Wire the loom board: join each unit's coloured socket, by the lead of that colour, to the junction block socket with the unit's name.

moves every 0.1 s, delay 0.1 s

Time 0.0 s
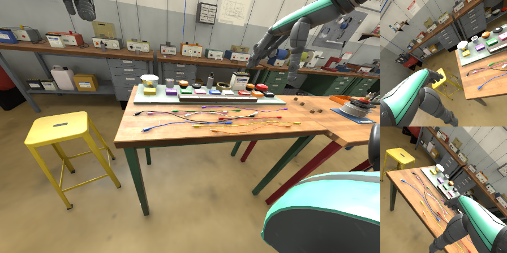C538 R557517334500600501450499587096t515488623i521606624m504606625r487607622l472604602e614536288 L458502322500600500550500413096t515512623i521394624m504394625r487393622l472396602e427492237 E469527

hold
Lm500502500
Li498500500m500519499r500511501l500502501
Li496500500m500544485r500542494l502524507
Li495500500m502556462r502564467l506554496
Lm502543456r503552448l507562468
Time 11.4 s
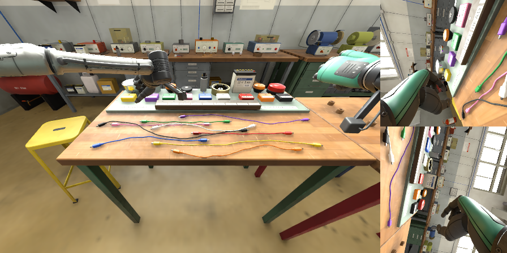C540 R608538341567544560443480579010t515529624i515564625m506544574r490540566l478539559e630525219 L453562362429571505498506400010t515471624i515436625m506456574r490460566l478461560e422512281 E500527

R497519512498513523500e497550535
R496530518494513520500e492545540 L500500500
R491535523491512516500e487536544
R482535524489510513500e482525547
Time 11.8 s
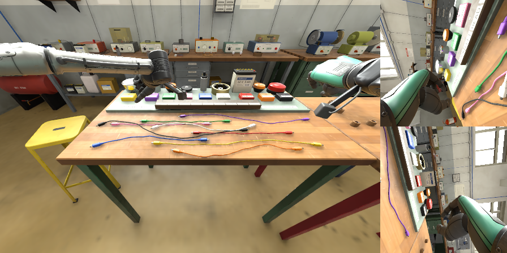C540 R607546345559566547467467588010t515529624i515564625m506544574r490540566l478539559e630545232 L453562362429571505498506400010t515471624i515436625m506456574r490460566l478461560e422512281 E500527

R473531523489508509500e479518547
R466524521490507505500e476510547
R461517519490505501500e474504545
R460509517492504499500e473497542
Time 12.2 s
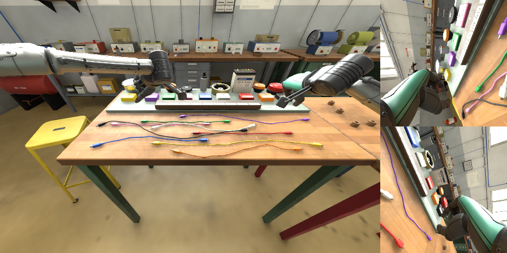C540 R597560354553580528483478596010t515529624i515564625m506544574r490540566l478539559e621554251 L453562362429571505498506400010t515471624i515436625m506456574r490460566l478461560e422512281 E500527

R461503513493503497500e473492538
R464498510494503495500e474489534
R466494508496503493500e475486530
R470492506497503493500e476485525
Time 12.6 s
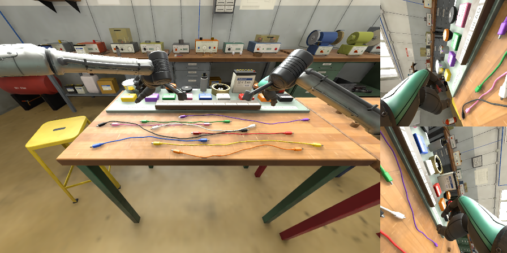C540 R581562359557581516487489599010t515529624i515564625m506544574r490540566l478539559e610551267 L453562362429571505498506400010t515471624i515436625m506456574r490460566l478461560e422512281 E500527

R475490504498503493500e479484520
R479489502499503493500e481486516
R483491501500503494500e484489513
R487491501500502495500e487490510
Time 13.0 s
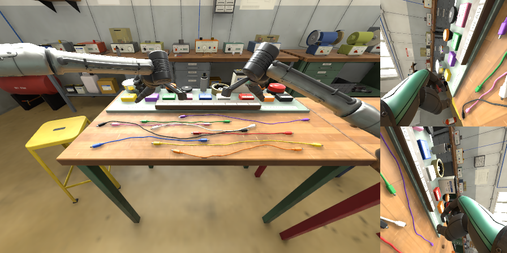C540 R572559361565575511491494599010t515529624i515564625m506544574r490540566l478539559e601545276 L453562362429571505498506400010t515471624i515436625m506456574r490460566l478461560e422512281 E500527

R491493501500502496500e490492507
R494495500e494495504
hold
hold
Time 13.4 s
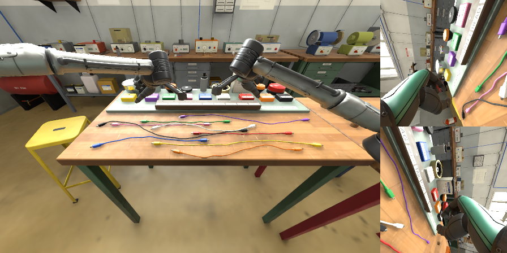C540 R566556361570571509494494600010t515529624i515564625m506544574r490540566l478539559e597542280 L453562362429571505498506400010t515471624i515436625m506456574r490460566l478461560e422512281 E500527

R500499500
hold
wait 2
R500507500 L500507500
R501517500501500499500 L500517500
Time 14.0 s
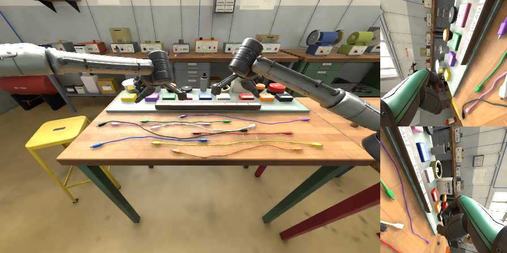C540 R566555361570571509494494600010t515529624i515564625m506544574r490540566l478539559e597542280 L453562362429571505498506400010t515471624i515436625m506456574r490460566l478461560e422512281 E500527

R501534500 L500535500
R500544501 L500546501
R500542501 L500544500e504517507
R500530500 L500531500e504512505
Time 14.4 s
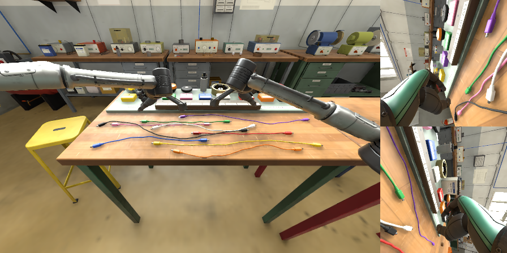C540 R566565362571570509493493600010t515529624i515564625m506544574r490540566l478539559e598547279 L453572362429571505498506400010t515471624i515436625m506456574r490460566l478461560e422518283 E500527

R500515499501501500500 L500515499e503506503
R500504499
R500501499500500500500
R500500500 L500499500
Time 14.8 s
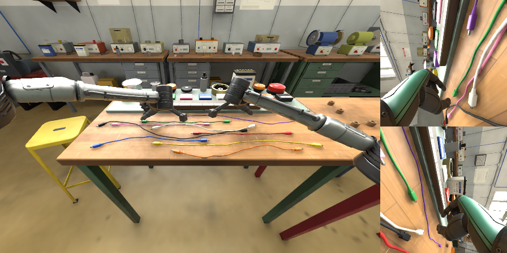C540 R566576362571570509494492600010t515529624i515564625m506544574r490540566l478539559e598551278 L453583362429571505498506400010t515471624i515436625m506456574r490460566l478461560e423521285 E500527

hold
hold
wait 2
R500498499 L500499500
hold
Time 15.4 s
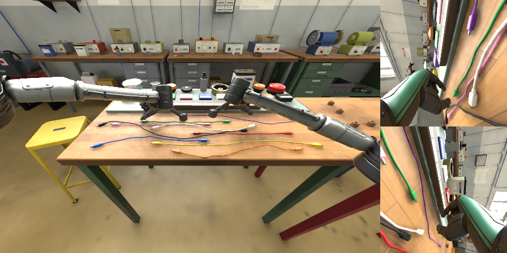C540 R566576362571570509494493600010t515529624i515564625m506544574r490540566l478539559e598551278 L453583362429571505498506400010t515471624i515436625m506456574r490460566l478461560e423521285 E500527

hold
R500500500
hold
L500502499
L500507499500501500500
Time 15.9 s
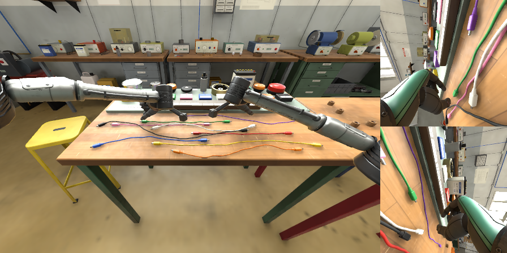C540 R566575362571570509494493600010t515529624i515564625m506544574r490540566l478539559e598551278 L453583363429571505498506400010t515471624i515436625m506456574r490460566l478461560e423521285 E500527

L500513499
L500515500500501500500
L500513500t500495500i500504500
L500509500
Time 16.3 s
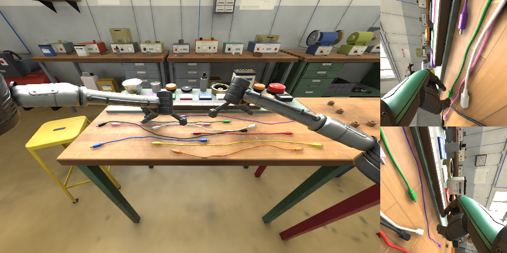C540 R566576362571570509494493600010t515529624i515564625m506544574r490540566l478539559e598551278 L453588362430571506497506400010t515471624i515436625m506456574r490460566l478461560e423523285 E500527

L500505499i500504500
Lt500496500i501505500
Lt501496500i501505500
Lt501496500i501505500
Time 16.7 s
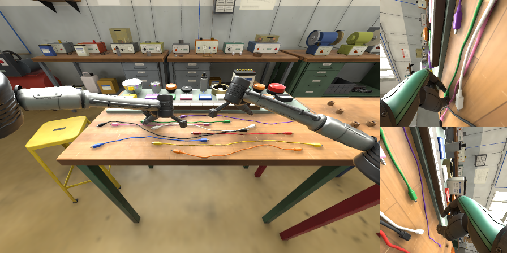C540 R566575362571570509494493600010t515529624i515564625m506544574r490540566l478539559e598551278 L453590362430571506497506400002t514466624i516441626m506456574r490460566l478461560e424525286 E500527

Lt501498499i500503499
Lt502494498i501507497m500500498r500500498l501500498
Lt502490497i502510496m500500497r500500497
L500500500t502493498i501506498l501499497
L500497500t502492498i501506498m500500497r500500497
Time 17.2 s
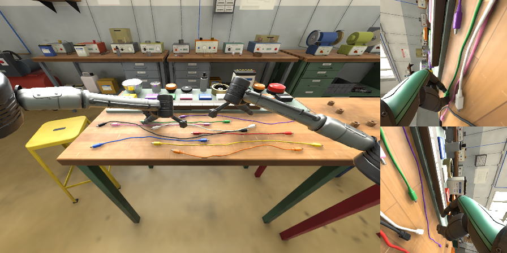C540 R566576362571570509494493600010t515529624i515564625m506544574r490540566l478539559e598551278 L453590362430571506497506400001t514465624i516443625m506456573r490460564l479461558e424525286 E500527

L500491500t501495499i500503499m500500497r500500497l501500498
L500486500t501496499i500503499m500500497l500500498
L500484500m500500497r500499498l500500498e498491497
L500487500e501490498
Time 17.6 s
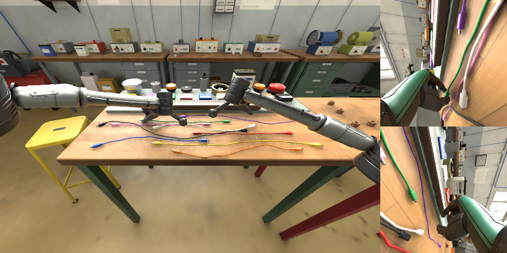C540 R566576362571570509494493600010t515529624i515564625m506544574r490540566l478539559e598551278 L453587362429571506497506400001t515465624i516442625m506456569r490460561l479460556e423524285 E500527

L500493500m500500499e500496499
Le501498500
hold
hold
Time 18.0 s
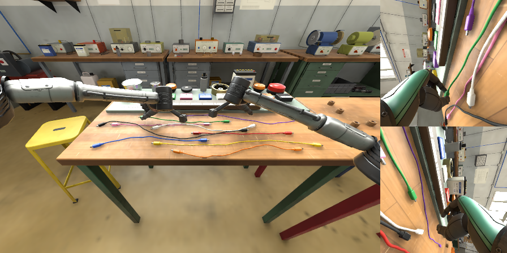C540 R566575362571570509494493600010t515529624i515564625m506544574r490540566l478539559e598551278 L453584362430571506497506400001t515465624i516442625m506456567r490459560l479460554e423521285 E500527

hold
R497500499 L501497500501500497500
R492502499 L501495500501499493500
R487504500e492499505 L501492501502498488500
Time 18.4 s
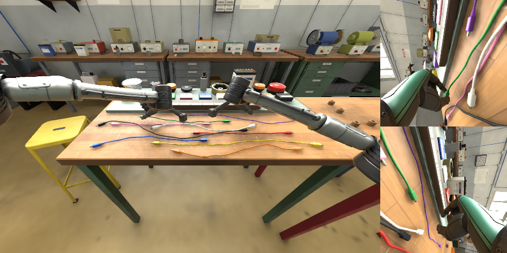C540 R566575362571570509494493600010t515529624i515564625m506544574r490540566l478539559e598551278 L454583362431572507497507400001t515465624i516442625m506456567r490459560l479460554e423521284 E500527

R483505500e489499506 L501491501502498484500
R482504500 L501489501502498482500
R481505499 L501489501502498481500
R482506499 L501490502502497481500
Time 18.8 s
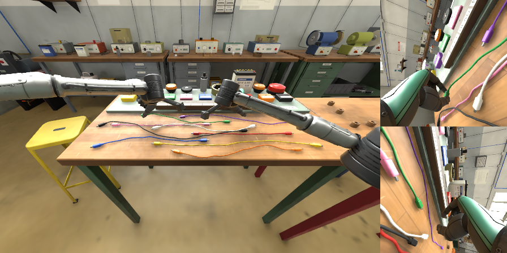C540 R560577362571570509494493600010t515529624i515564625m506544574r490540566l478539559e593551280 L455581363446584507501509400001t515465624i516442625m506456567r490459560l479460554e417521282 E500527

R482505500 L501490502502497481500
R481505500 L501490501502497481500
R481505500 L501490501502497481500
R481505499 L501491501502498482500
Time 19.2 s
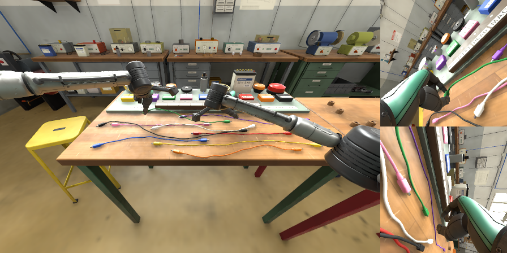C540 R551580362571570509494493600010t515529624i515564625m506544574r490540566l478539559e588552283 L456577364474596508509510401001t515465624i516442625m506456567r490459560l479460554e409522278 E500527

R482504500 L501491501502498483500
R486504500 L501493501502498486500
R490503500 L501495501501498489500
L501497500
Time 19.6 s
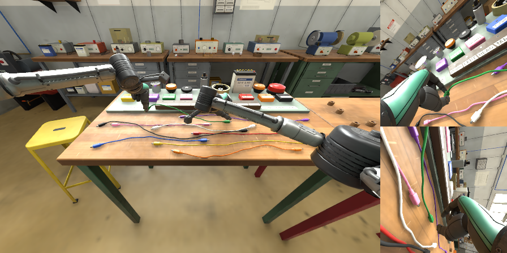C540 R545582362571570509494493600010t515529624i515564625m506544574r490540566l478539559e582554285 L458574365495599510514511402001t515465624i516442625m506456567r490459560l479460554e403524274 E500527

R499500499
hold
hold
R500505500500501500500
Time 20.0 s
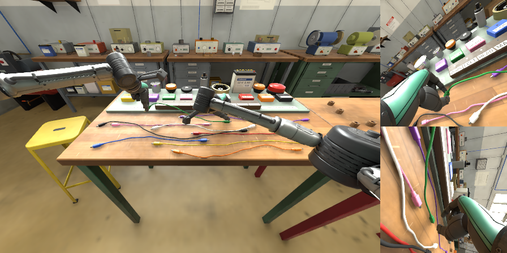C540 R544582362571570509494493600010t515529624i515564625m506544574r490540566l478539559e581554285 L458573365498600510515510402001t515465624i516442625m506456567r490459560l479460554e402525273 E500527

R499510501500502501500
R499514501500502501500
R499513501t500502500i500497500e498502501
R500511500500501500500t500505500i500495500 Le500496499
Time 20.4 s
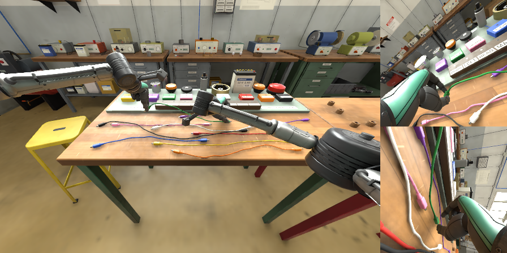C540 R544586362570571508496493600010t515529624i515564625m506544574r490540566l478539559e580556285 L458573365498600510515510402001t515465624i516442625m506456567r490459560l479460554e402525273 E500527

R500506500 Lt500496499
R500503499t500504500i501494500
Rt500503500i501495500
Rt500503500
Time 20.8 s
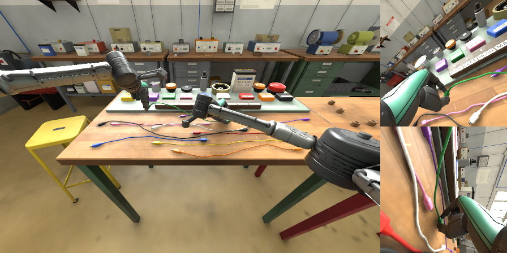C540 R544589362571571507497493600002t515534624i516559626m506544574r490540566l478539559e580556285 L458572364498600510515510402001t514465624i516442625m506456567r490459560l479460554e402523273 E500527

Rt500502500i500496499
R500500500t501506498i501492497m500500498r500500498l501501499
Rt502509497i502489496m500500497r500500497l501501497
Rm500500497
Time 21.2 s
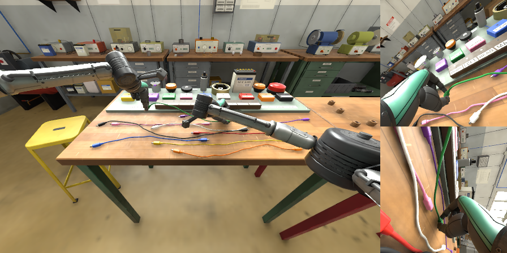C540 R544589362571571507497493600001t515534624i516557626m506544573r490540565l479539559e580556285 L458573364498600510515510402001t514465624i516442625m506456567r490459560l479460554e402523273 E500527

R500499500t502511497i502490497m500500497r500500497l501500497
R500494500m500500497r500500497l500500498
R500488500t501511497m500500497l500500498
R500484500m500500497r500500497l500500498
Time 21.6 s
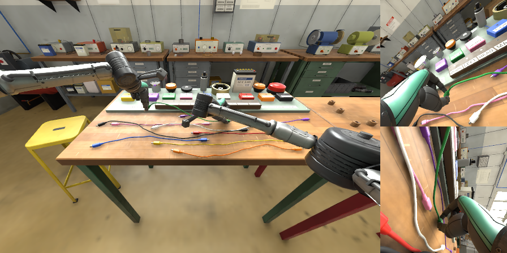C540 R544587362570571507497493600000t515535624i517557626m506544569r490540562l479540555e580555285 L458573364498600510515510402001t514465624i516442625m506456567r490459560l479460554e402523273 E500527

R500485499
R500490499i501489496m500500497r500501497l500501498
hold
hold
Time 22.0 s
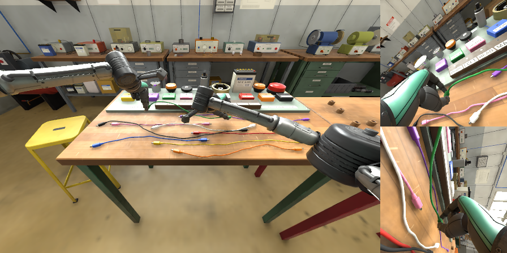C540 R543583362570571507497493600000t515535624i517557626m506544567r490540559l479540553e580553286 L458573364498600510515510402001t514465624i516442625m506456567r490459560l479460554e402523273 E500527

Rt502510497m500501497r500501498l500501498
R500499500 L500499500501500499500
R498497500501501504500 L501496500501499498500
R495494499502502508500r499501499 L502493501502497496500
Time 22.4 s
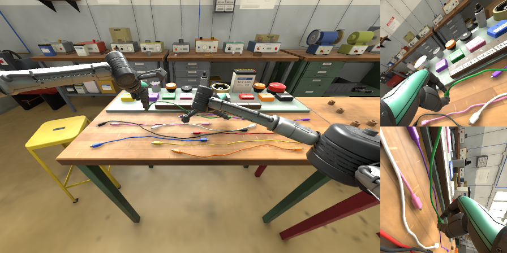C540 R543583362570571507497493600001t515535624i516557626m506545563r490542557l478541551e580553286 L458572364499599510515511402001t514465624i516442625m506456567r490459560l479460554e402524273 E500527

R491490499503503513500 L504488504503495494500
R488486499504504517500 L506485508503494492500
R485483499504505519500 L507484513504493492500
R484483499504505520500 L506486518504493491500
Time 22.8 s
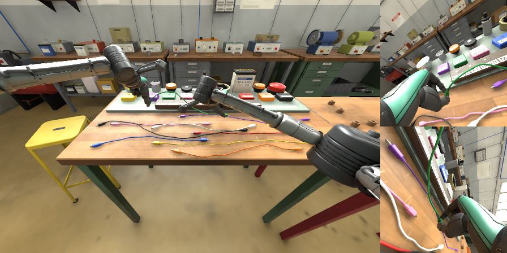C540 R539578362555583508504488599001t515535624i516557626m506545563r490542556l478541551e581554285 L460567367507599514523512403001t514465624i516442625m506456567r490459560l479460554e402523273 E500527

R483483500504505520500e499499500 L506489521504494491500
R483483500504505520500e499499500 L505491522504494491500
R483482500504505520500e499500500 L505493523505493491500
R484483500504505520500 L504494524505493491500
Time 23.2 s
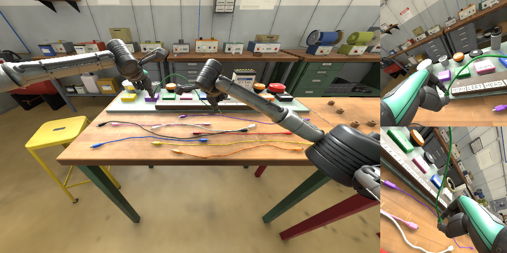C540 R531572362530595510515485598001t515535624i516557626m506545563r490542556l478541551e580554286 L463563376518596521534514407001t514465624i516442625m506456567r490459560l479460554e406524276 E500527

R484482501505505519500 L505496524504493491500
R484483502504505519500 L505497524504493491500
R483485502504505520500 L505499525505493491500t500495498i501504499
R483486503504505520500 L505500525505493491500i501503499
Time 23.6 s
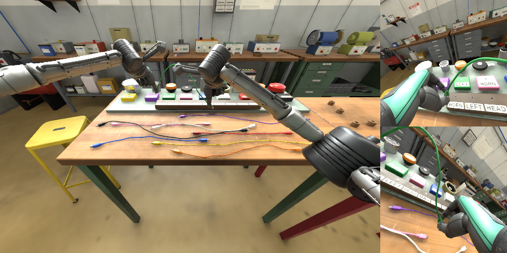C540 R523566363504599515526485595001t515535624i516557626m506545563r490542556l478541551e579555286 L465562386528592528545513412001t514465624i516442625m506456567r490459560l479460554e412526280 E500527

R482489504505505519500 L506502524505493491500i500504499e517504509
R481491506505505519500 L506503523505493491500t501494498i501506498m500500499r500499499l500499499
R480495507504505520500 L507503523505493491500i501507498m500500498r500499498
R481499508504505520500 L507505523504493491500t501493498i501508497l500499498
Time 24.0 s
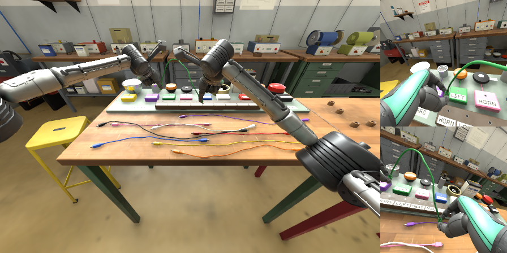C540 R514561365478595522536487592001t515535624i516557626m506545563r490542556l478541551e577559285 L468563397536586537555512417000t514464624i516442625m506456567r490458560l478460554e419528284 E500527

R482503509505505520500 L508507523504493491500t501492498i501509497m500500497r500499497
R482505509505505520500 L508507521505493491500t501491497m500499498l500499498
R484507509504505520500e498517494 L508507518505493491500t502491497m500499498
R487507507504504519500 L507508515505493491500t502492498i501507498
